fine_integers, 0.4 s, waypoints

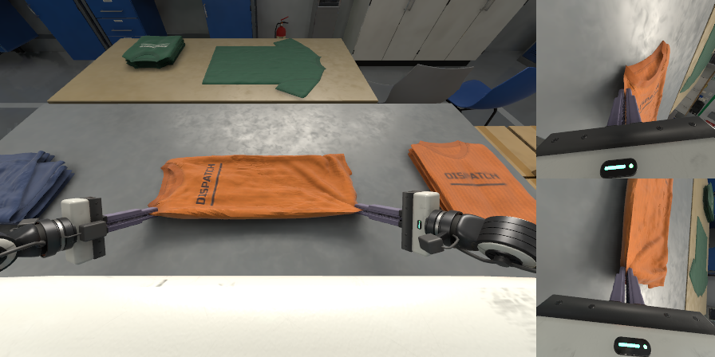R 356 -266 44, 54 44 -72, 80 2 60, 4. L 344 331 44, 56 -41 -72, 79 2 61, 4. Base. Head 0 56. Camera 141 0 518, 56 0 -83, 0 -100 0
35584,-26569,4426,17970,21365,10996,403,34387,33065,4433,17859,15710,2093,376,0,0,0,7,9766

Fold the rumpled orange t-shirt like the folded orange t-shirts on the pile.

33857,-26599,2662,17889,21356,11105,87,32664,33060,2723,17857,15616,1980,127,-10,-2,-2,7,9750
